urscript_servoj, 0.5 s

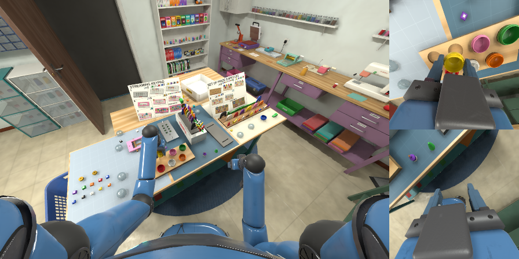R joints 3 -8 136 1 -103 -2, 432 -227 966, 41 0 -91, 1 -100 0, 63. L joints 0 17 100 0 -112 1, 538 217 918, 8 0 -100, 2 -100 0, 49. Torso joints 706. Base. Head 0 49. Camera 109 -1 1630, 66 0 -75, 0 -100 0
servoj([0.0473, -0.1435, 2.3663, 0.0229, -1.7970, -0.0435]) # right
rq_move(85) # right
servoj([0.0019, 0.2901, 1.7396, -0.0050, -1.9530, 0.0125]) # left
rq_move(123) # left
set_torso([0.706])
set_base([0.000, 0.000, 0.0000])
set_head([-0.0019, 0.8493])

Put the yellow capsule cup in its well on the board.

servoj([0.0488, -0.1432, 2.3672, 0.0241, -1.7986, -0.0445]) # right
servoj([-0.0072, 0.3091, 1.7115, -0.0042, -1.9495, -0.0052]) # left
rq_move(129) # left
set_head([-0.0047, 0.8492])
